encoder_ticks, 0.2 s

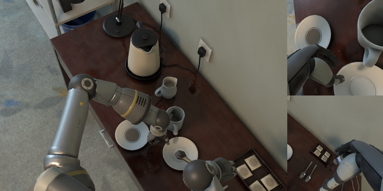R joints 140 28 -79 112 -99 98 -98, 584 -13 401, 0 0 -100, 100 0 0, 81, tips 13 -10 103, 18 89 104, 3 90 105, -11 90 102, -24 88 86. L joints -50 127 50 104 92 -62 166, 619 260 56, 28 -50 -82, 40 -71 57, 26, tips 12 -20 105, 20 -59 105, 5 -58 105, -8 -34 55, -18 -33 50. Torso joints 161. Camera 232 -170 1369, 28 43 -86, 85 -53 1
3636,2364,1147,3322,921,3169,938,81,13,-10,103,18,89,104,3,90,105,-11,90,102,-24,88,86,1479,3492,2612,3228,3092,1342,3942,26,12,-20,105,20,-59,105,5,-58,105,-8,-34,55,-18,-33,50,161

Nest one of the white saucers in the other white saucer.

3636,2364,1147,3322,921,3168,938,81,13,-10,103,18,89,104,3,90,105,-11,90,102,-24,88,86,1479,3490,2611,3224,3093,1341,3942,26,12,-20,105,20,-59,105,5,-59,105,-8,-34,55,-17,-33,50,160
